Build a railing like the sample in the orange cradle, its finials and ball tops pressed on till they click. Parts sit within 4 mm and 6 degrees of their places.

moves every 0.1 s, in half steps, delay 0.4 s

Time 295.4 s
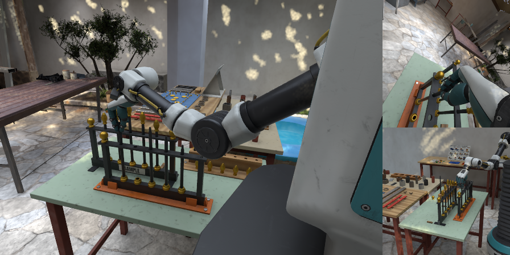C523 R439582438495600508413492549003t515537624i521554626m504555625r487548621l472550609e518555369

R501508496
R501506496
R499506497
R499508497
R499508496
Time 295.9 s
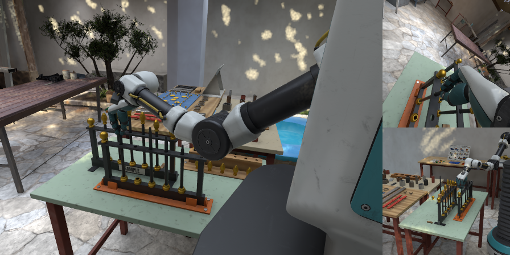C523 R439585438495600508413492549003t515537624i521554626m504555625r487548621l472550609e518555369

R501508496502500501500
R501506496
R501506496
R499506497
R499508497
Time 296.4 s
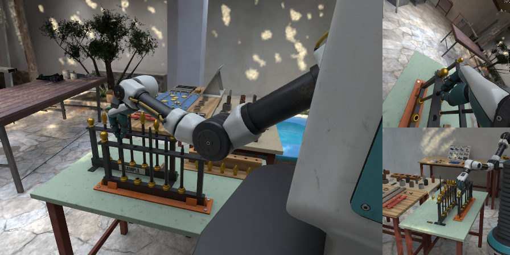C523 R438588438495600508413492549003t514537624i521554626m504555625r487548621l472550609e519556369

R499508497
R501508496
R501508496
R501506496
R501506498
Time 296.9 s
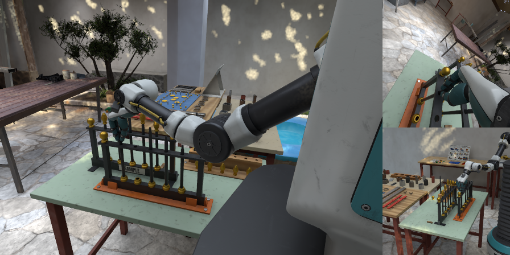C523 R438591438495599509413491549003t514537624i521554626m504555625r487548621l472550609e519556369

R501506498
R501506498501500498500
hold
hold
hold
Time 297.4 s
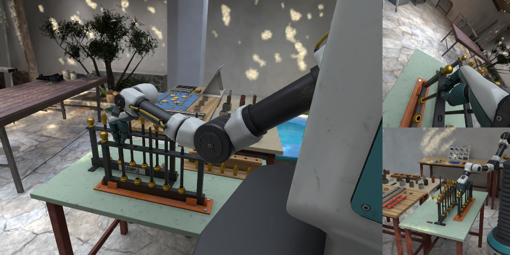C523 R438594438495599509413491549003t514537624i521554626m504555625r487548621l472550609e519557368

Rt500508498i500494498m500497499
Rt500502499i500498499m500499499
R501500496t500499500i500501500m500501500r500501500l500501500
R501494496t500496500i500504500m500503500r500504500l500504500
R501478496t500494500i500506500m500505500r500507500l500507500
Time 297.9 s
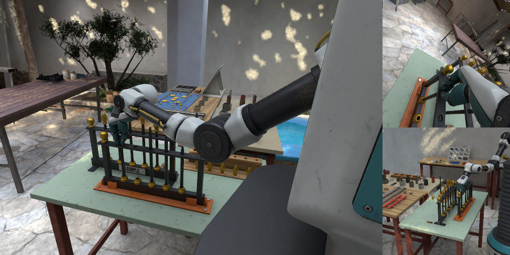C523 R438595438496599509413492549003t514537624i521554626m504555625r487548621l472550609e519557368

R501456498t500483500i500518499m500513500r499524502l499520501
R504434501502502501500t501488500i499515499m500513500r500520501l499517501
R509426505t501493500i499510499r500514500l500512500
R525418520500506500500i499502500m500503500r501504499l501507499
R541416534498510499500t500501500i500499500
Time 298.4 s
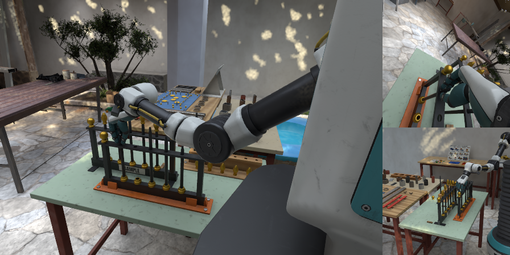C523 R438593438496600509413492549012t514532624i522559626m504559625r487553621l472555609e519557368

R561422548496514499500
R572432554496516501500
R581448559496516501500
R586458561496518499500
R590474563496518499500
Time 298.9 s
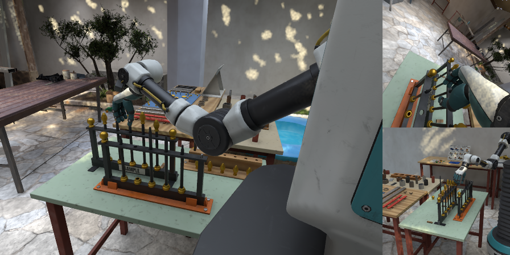C523 R444574443496600509416492553033t515523624i521571625m504570626r488571622l472573609e519554372

R590484563498518499500
R591496565498518499500
R589504564498518499500
R591510567497520501500
R589518566497518501500
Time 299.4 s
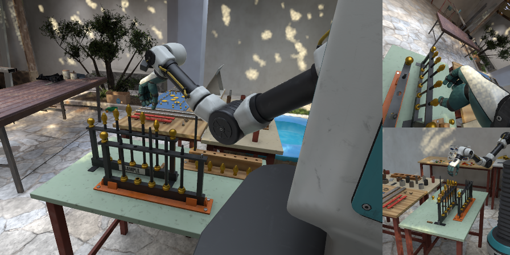C523 R465564459498600506425494566032t515523624i521570625m504570626r488571622l472573609e529553385

R588522568496518499500
R584526567498516499500
R580532567498516499500
R577536564498516499500
R566534558498514499500
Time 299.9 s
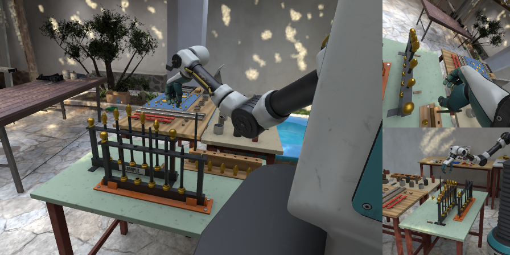C523 R488567476498600504436496577032t515523624i521570625m504570626r488571622l472573609e546552396

R553532547500512500500
R535526532500508500500
R524520517
R511510506498502499500
R504504499
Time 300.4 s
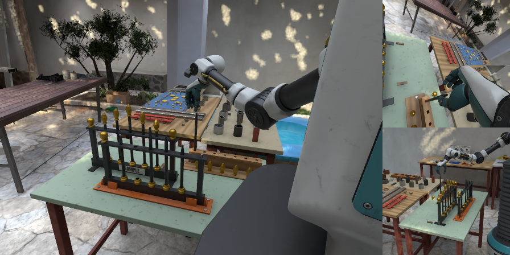C523 R507577493499600501447498585032t515523624i521570625m504570626r488571622l472573609e556548402

R501500498
hold
hold
hold
hold
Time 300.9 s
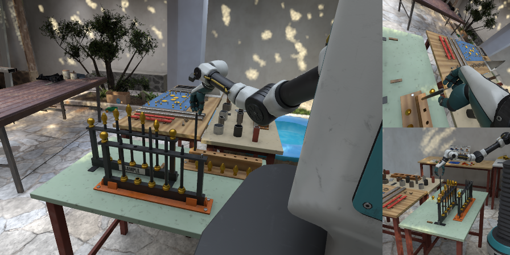C523 R511581497499600500450500586032t515523624i521570625m504570626r488571622l472573609e556545404

R499508496t500505500i500495500m500494500r500494500l500495500
R499520496501500498500
R499534496t500505500i500495500m500494500r500494500l500495500
R501536496t500504500i500495500m500494500r500494500l500495500
R501532496t500504500i500495500m500494500r500494500l500495500
R501520496t500504500i500495500m500494500r500494500l500495500
R499508496t500504500i500495500m500494500r500494500l500495500
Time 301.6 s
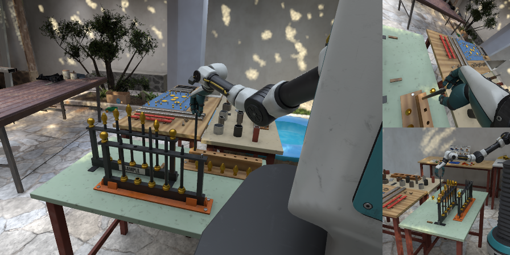C523 R511585497500600500450500586024t515527624i521566625m504565626r488566622l472569609e556546403

Rt500504500i500495500m500494500r500494500l500495500
Rt500504500i500495500m500494500r500494500l501495500
Rt500505500i500494500m500495500r500495499l501495500
Rt500501499i500498499m500499499r500495499l500492500
Rt500506498i500497499m500499499
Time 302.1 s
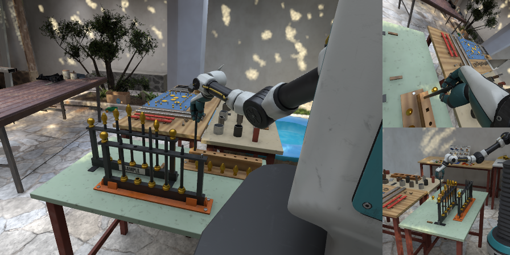C523 R511591497500600500450500586010t515533624i521559626m504557626r488557622l472562609e555547402

Rt501511496i499495497m501498498r500498500
Rt501513495i499494497
Rt501512496i499493497m501497498
Ri500492497m500496498r500499500l501499500
hold
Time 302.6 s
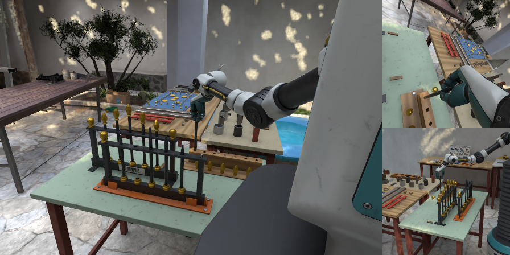C523 R511591497500600500450500586005t515535624i521556626m504553625r488550621l472552609e555547402

hold
hold
R501492496
hold
hold
hold
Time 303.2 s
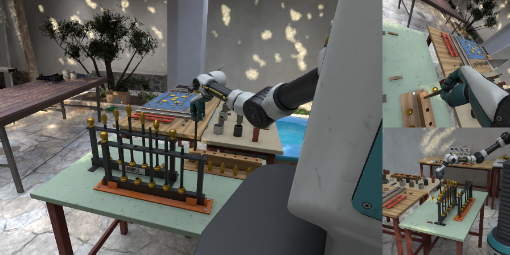C523 R511591497500600500450500586002t515537623i522557625m504552625r487549621l473550609e555547402

R501486496
R501478496
R501464496
R499454496
R499438496
R499430496
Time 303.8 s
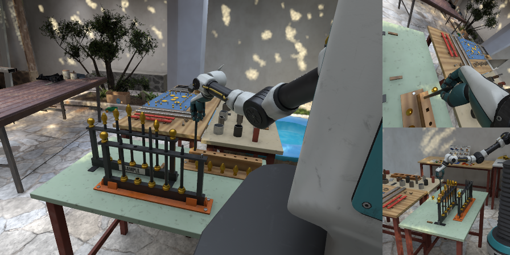C523 R511591497500600500450500586002t515537623i522557625m504552625r488549621l473550609e555547402

R498424493
R493424489500498500500
R486422480
R478422473502496501500
R467422462502494501500
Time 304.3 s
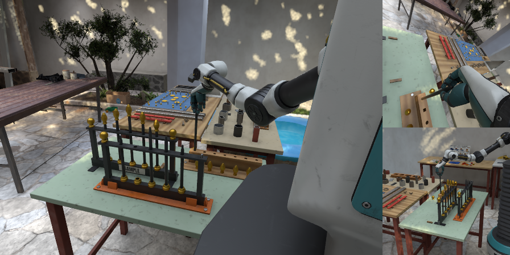C523 R511580497500600501450500586002t515537623i522557625m504552625r488549621l473550609e556545404

R459420453502494501500t502510497i499491497m500498499
R452414444500494500500
R452414440500494500500
R450410437500494500500
R454408434500494500500
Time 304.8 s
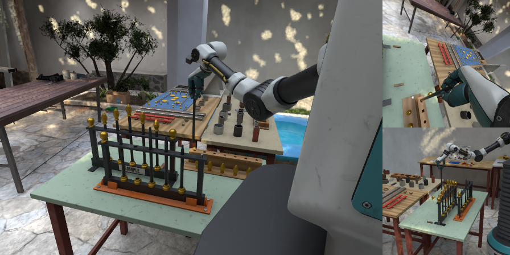C523 R506562493500600502447499585002t515537623i522557625m504552625r488549621l473550609e554542405

R456408433
R457414431500496500500
R454426428
R453440425
R449460424502500501500
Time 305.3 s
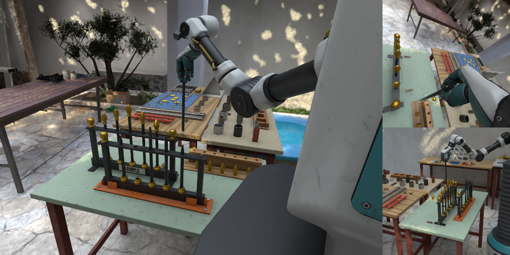C523 R494541478499600502443498582002t515537624i522556625m504552625r488549621l473550609e544540403

R443478424
R434500423
R427514425501498498500
R426526428
R427530433500496500500
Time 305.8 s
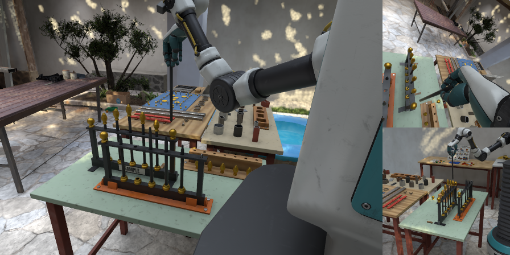C523 R482525461499600503442497581002t515537624i522556625m504552625r488549621l473550609e528536397

R435532440502496501500
R444530450502496501500i498490496m501498500
R456524463
R470518472500498500500
R482512481
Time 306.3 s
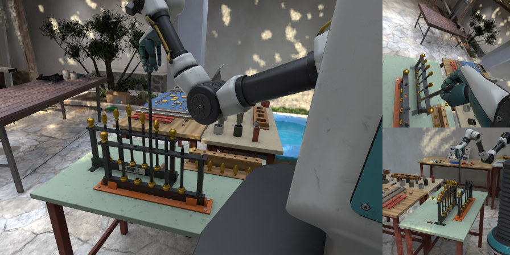C523 R464530444499600504441497581002t515537624i522556625m504552625r488549621l473550609e514540381

R490508488501498503500
R494502494
hold
hold
hold
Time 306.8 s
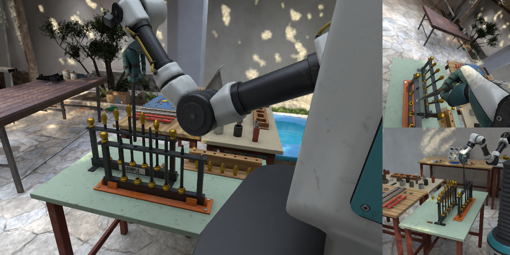C523 R454536435499600504439496579002t516537624i520557625m504551625r488549621l473550609e509542372

hold
hold
hold
hold
R501496496
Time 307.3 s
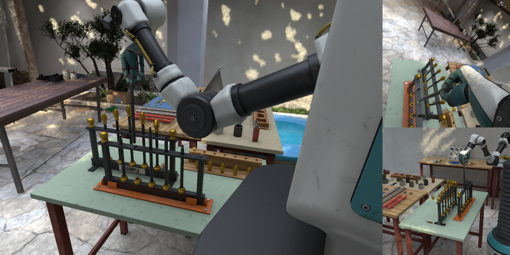C523 R453537435498600505439495579002t516537624i520557625m504551625r488549621l473550609e509543371

R501498496
hold
hold
hold
hold
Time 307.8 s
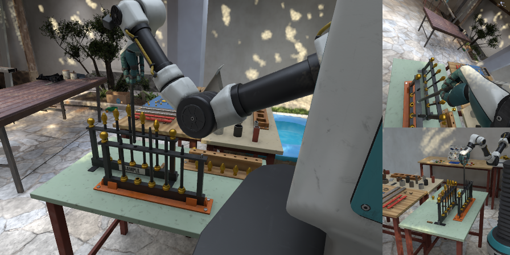C523 R453537435498600505439495579002t516537624i520557625m504551625r488549621l473550609e509543371

hold
hold
R501496496
R501500496
R503502497
